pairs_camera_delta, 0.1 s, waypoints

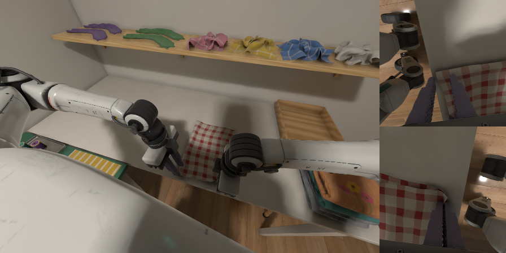R 111 203 471, -2 59 81, -29 77 -57, 3. L -43 156 473, 27 70 66, 30 -71 64, 28. Base. Head 24 49. Camera 1285, 0 -65 -76

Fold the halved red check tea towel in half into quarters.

R: position x=+2 y=+1 z=+0 rotation rx=-1.2 ry=-0.2 rz=+0.1 grip=+2 | L: position x=+1 y=-1 z=+1 rotation rx=+0.3 ry=-0.5 rz=+0.5 | base forward=+0 left=+0 turn_left=+0.0 | head pan=-0.2 tilt=+0.0
